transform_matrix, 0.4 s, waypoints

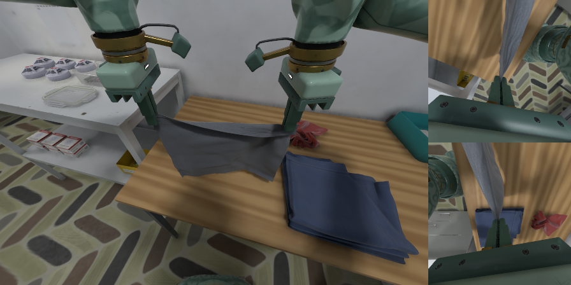R 441 -164 1050, -1 -12 -99, 100 -2 0, 3. L 452 134 1059, 1 0 -100, -100 3 -1, 2. Base. Head 0 47. Camera 199 0 1252, 68 0 -73, 0 -100 0
right matrix: 0.023 1.000 -0.007 0.441 0.993 -0.023 -0.116 -0.164 -0.116 -0.005 -0.993 1.050; gripper: 0.003
left matrix: -0.035 -0.999 0.009 0.452 -0.999 0.035 -0.002 0.134 0.001 -0.009 -1.000 1.059; gripper: 0.002
base: 0.000 0.000 0.000
head: 0.000 0.821

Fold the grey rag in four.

right matrix: 0.022 1.000 -0.014 0.456 0.993 -0.023 -0.115 -0.165 -0.116 -0.011 -0.993 1.009
left matrix: -0.034 -0.999 -0.004 0.467 -0.999 0.034 0.002 0.134 -0.001 0.004 -1.000 1.018; gripper: 0.000
head: 0.000 0.819
